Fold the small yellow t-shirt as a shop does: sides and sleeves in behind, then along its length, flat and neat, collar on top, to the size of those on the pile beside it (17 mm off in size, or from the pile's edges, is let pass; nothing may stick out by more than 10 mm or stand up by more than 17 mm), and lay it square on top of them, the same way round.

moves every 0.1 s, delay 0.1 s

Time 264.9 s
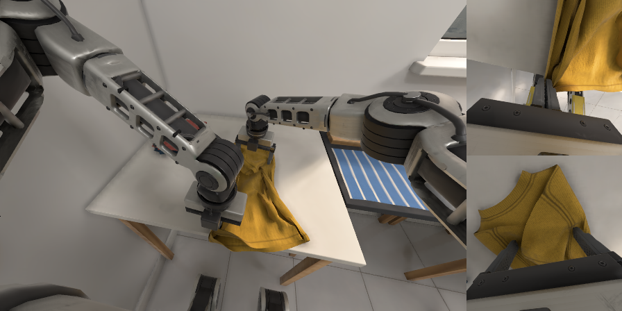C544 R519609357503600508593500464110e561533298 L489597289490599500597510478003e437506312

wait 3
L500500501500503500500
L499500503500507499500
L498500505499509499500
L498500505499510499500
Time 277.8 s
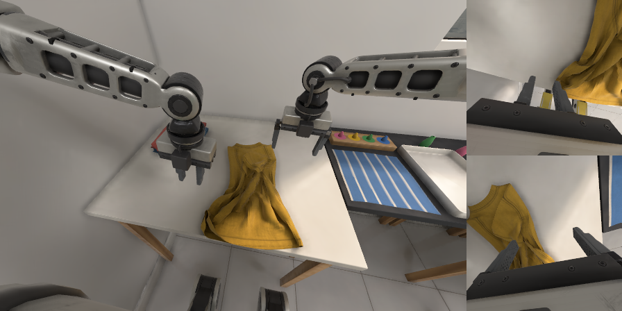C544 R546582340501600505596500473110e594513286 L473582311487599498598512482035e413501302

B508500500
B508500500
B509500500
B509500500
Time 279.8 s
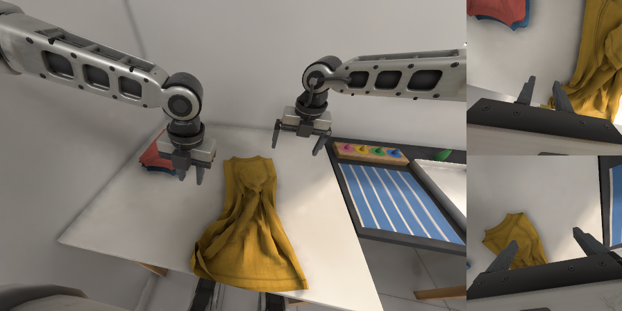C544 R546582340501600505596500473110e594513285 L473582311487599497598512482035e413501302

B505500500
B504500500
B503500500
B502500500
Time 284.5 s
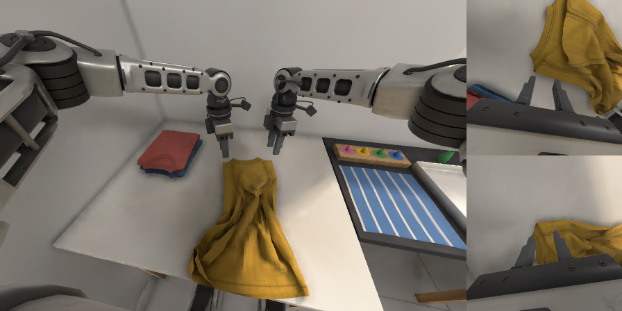C544 R533592350496599487519488403036e571523296 L493591346506599488520487403035e431520314

R496506501498510500500 L504507505499510499500
R496506501499508500500 L503507504499509499500
R496505501499507500500 L503505504500508499500
L502503502
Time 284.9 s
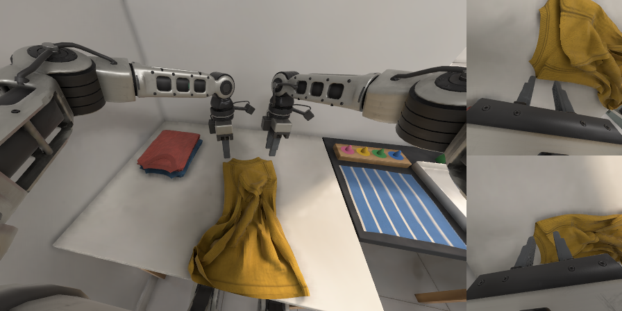C544 R532594351494599485506485401036e569525297 L494594348506599485506485401035e434523315

L501501501500501500500
L500500500
hold
hold
hold
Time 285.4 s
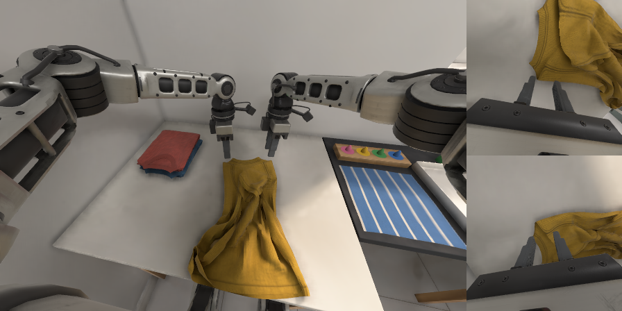C544 R531594351494599485505485401036e569526297 L495594348506599485505485401035e435524315

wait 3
R500503500500500500503 L499502500500500500504
R501506500 L499505500
R501509500501500499500 L499509500501500501500
R501509501 L500510501
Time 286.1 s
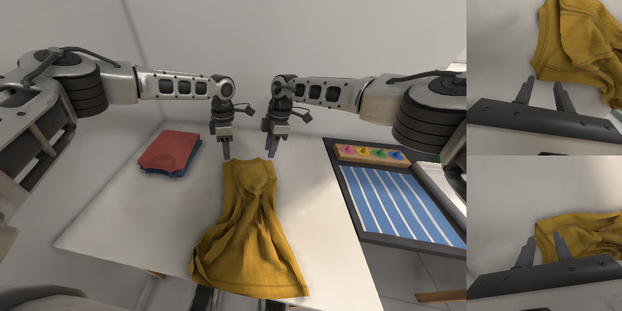C544 R532597351494599485505486401036e569527297 L494596348505599486505486401039e435525315

R501510501501500499500 L500510501501500501500
R500511501501499499500 L499511501
R500512500501499499500e499502499 L498512500501500501500
R501512501502500499500e499503501 L499512501
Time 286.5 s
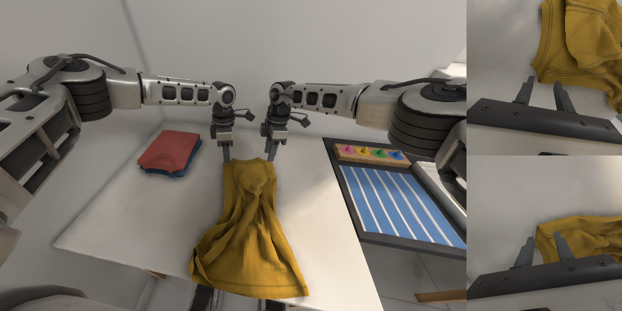C544 R532601351496599487505487401039e569529297 L494601349504599487505487401039e435527316

R501512501e499503500 L499512501502500501500
R501512501501499499500 L499512501
R501510501501499499500 L499511500
R501509501 L499510501501499500500
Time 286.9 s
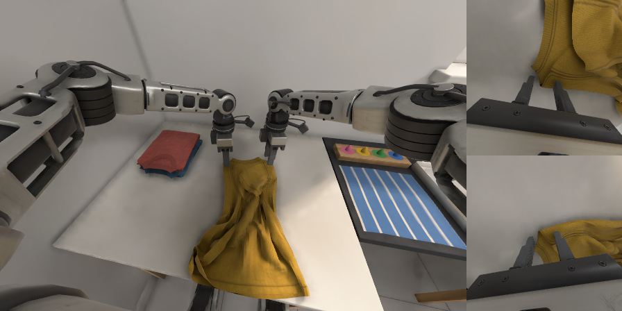C544 R532606351497599489506489401039e568530297 L494606349503599489505489401039e436529316

R501509500501500499500 L499508501501499501500
R500508500 L499507500501500501500
R500504500 L500504500
hold
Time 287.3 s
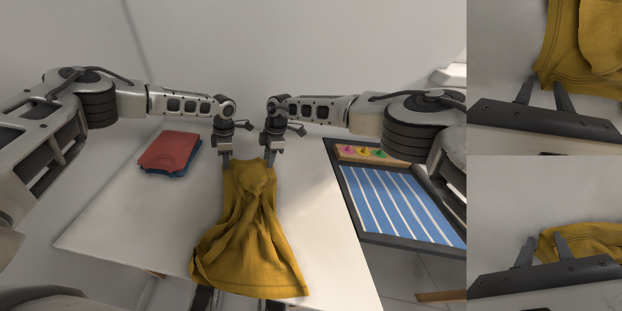C544 R533609351498599490506490401039e567532298 L493609349502600490506490401039e436530316

hold
R501501501498500500485 L500501500498500500485
R501501500496500500500 L500501500496500500500
R500501500 L500501500496500499497
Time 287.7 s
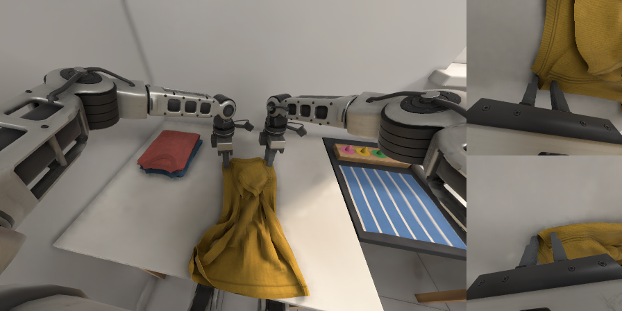C544 R533609352498599487506487401024e566533298 L493609349502599487506487401025e437531316

hold
L500501500500500500500
hold
hold
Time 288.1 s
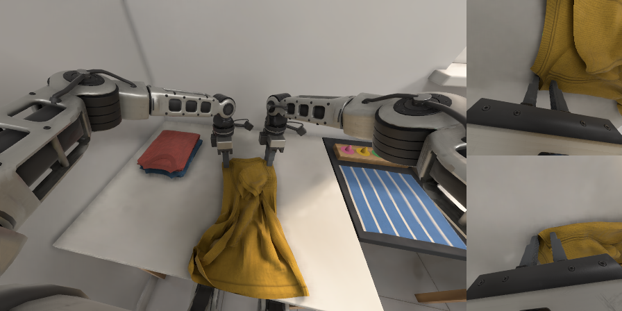C544 R533609352498599486506486401024e565533298 L493609349502599486506486401022e437531316

R500502500498500500490 L500501500498500500490
R500502500496500500500 L500501500496500500500
R500502500496500500500
R499502500498500500497 L500502501499500500500
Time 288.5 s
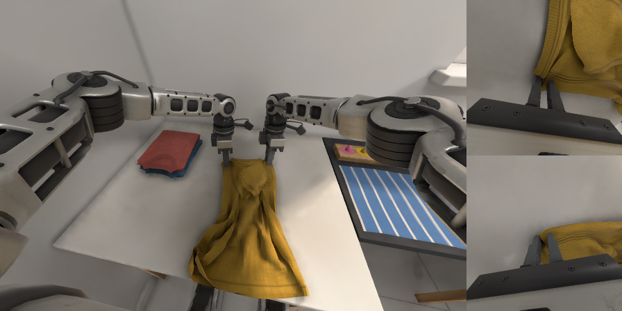C544 R533609352498598482506482402014e562535298 L493609349503598483506482402013e438532316

hold
hold
R500502500500500500494 L500501500500500500494
R500502500500500500494 L500501500500500500494e502497501
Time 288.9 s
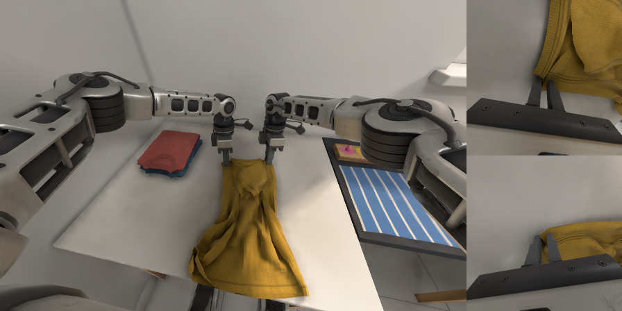C544 R533609352499598482506482402005e562535298 L494609349503598482506482402005e438532316

hold
R500502500
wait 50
R500500500 L500499500
R500497500501500500500 L500496500
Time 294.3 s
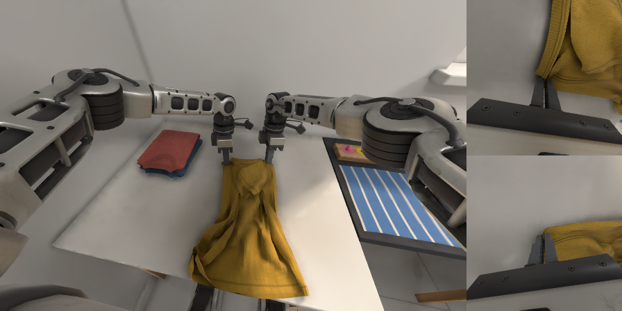C544 R533608351499598482506482402005e562535298 L493608349503598482506482402005e439531316

R500493500 L500493500501500500500
R501490499501500500500 L500490500
R500489499501500500500 L499489500501500500500
R500489499 L499489499501500500495
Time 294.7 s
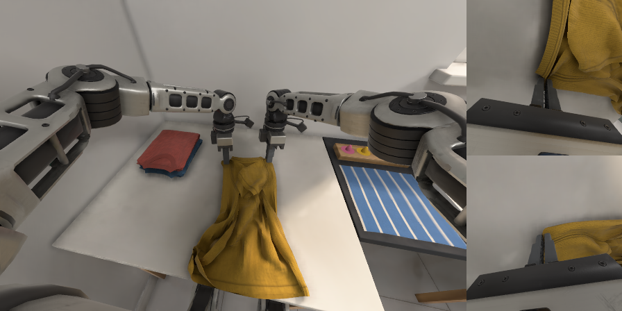C544 R533605351499599483506483402004e565531298 L493605349503599483506483402004e437529316

R500489500501500500500 L500489499501500500500
R500490499 L501490499
R500491499501500500500 L500491499501500500500
R500493500 L500493500
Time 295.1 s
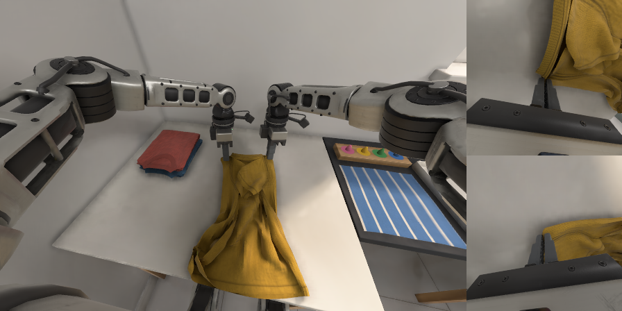C544 R533601351499599484506484401004e567528298 L493600348503599484506484401003e436526316

R500496500 L500496500
L500499500
hold
hold
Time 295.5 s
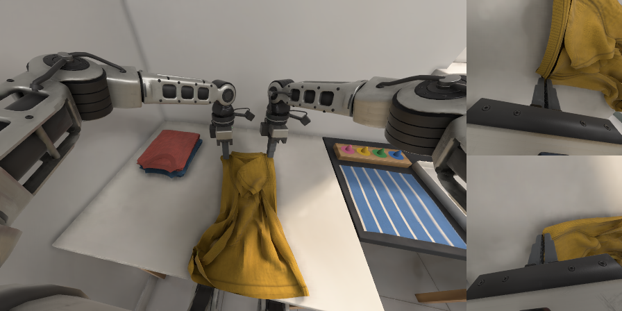C544 R533599351499599485506485401004e567527298 L493599348503599485506485401003e436526316

hold
R500496499501500500500 L500496499501500500500
R500491498502500500500 L500492498502500501500
R500488498502500501500 L501489498502501501500
R500488497502501501500 L500488498502501500500
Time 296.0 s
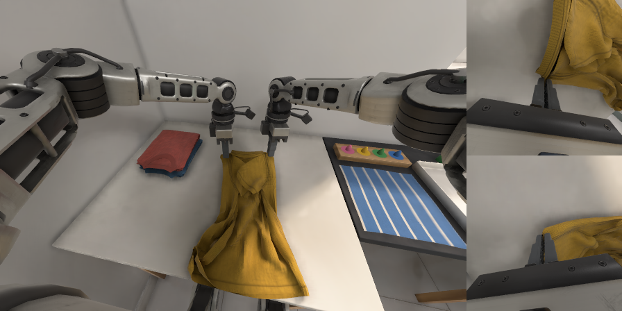C544 R533596350498599487506487401004e569525297 L494596348502599487505487401003e435524315

R500487497503501500500 L500487498502501500500e496488498
R500485496503501500500 L500486497503501500500
R500485496502501500500 L501485497503501500500
R500485496502501500500 L500485497503501500500
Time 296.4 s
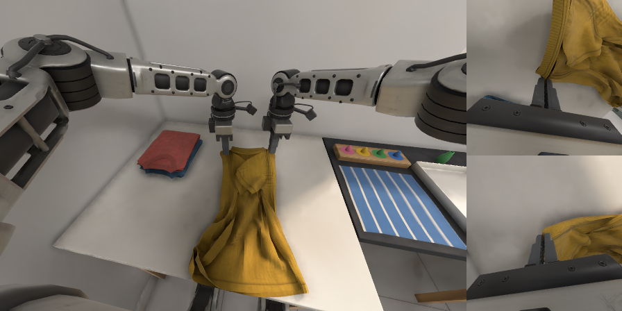C544 R533591349498600491504491400004e574520295 L494591347502600491504491400003e433520315

R500484496503501500500 L500483498503501500500
R501483495503501500500 L500483497503501500500
R501482495503501500500 L500482497503501500500
R500481495504501500500 L500482497503501500500
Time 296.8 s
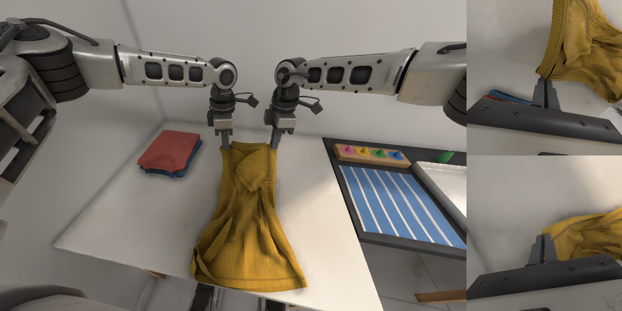C544 R533583347498600495503496400004e578514293 L494583346502600496503496400003e431515313

R500481495504501500500 L500481497504501500500
R500481495504501500500 L500480496504501500500e498485496
R500480495503501500500 L500480496504502500500
R500479494503502500500 L501480496504502500500
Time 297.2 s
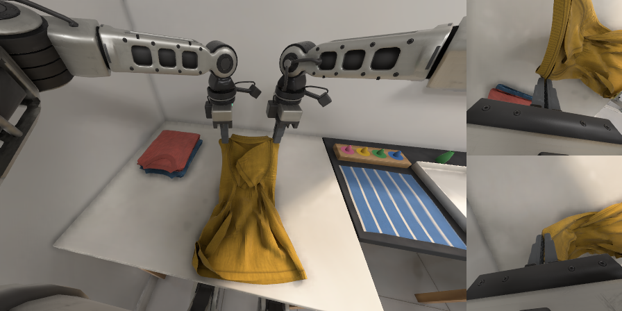C544 R533575344498600502501502400004e581508290 L494575344502600501501501400003e429510311

R500479494504502500500e506483491 L501479496504501500500
R501479494504501500500e507482489 L500478496504501500500
R501478493504501500500 L500478496504502500500
R500478493504502500500 L500479496504502500500
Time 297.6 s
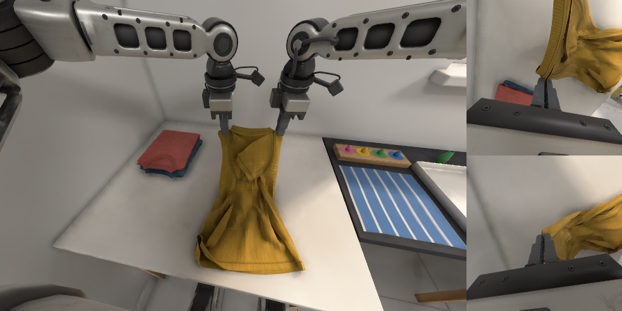C544 R533566342498600508499508400004e584501286 L494566342502600507498507400003e427505309

R500478493504502500500 L501478495505502500500
R500478493504502500500 L500478495505502500500
R501478493504502500500 L500477495505502500500
R501478493504502500500 L501477496504502500500e498486493
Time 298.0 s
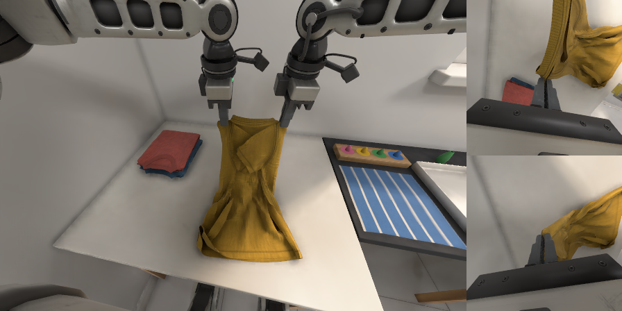C544 R533556339498599514496514401004e587496282 L494556340502599514496515401003e425500307

R501477493505502499500 L501477495504502500500e499485492
R501476493505502499500 L501477495504502500500
R500477492504501500500 L500477495505502500500
R500477492504501500500 L500477495505502500500
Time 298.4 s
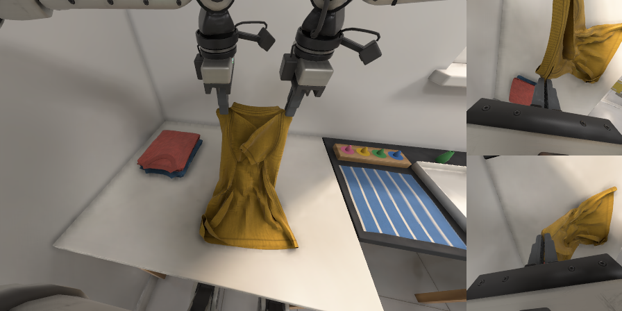C544 R534546336499598521493521402004e589490277 L494546338503598521493521402003e424495304

R500477493504502500500 L501477495504501500500
R500477493504502499500 L501477495504501500500
R500478493504502499500 L501478496504502499500
R500478493504502500500 L500478495504502499500
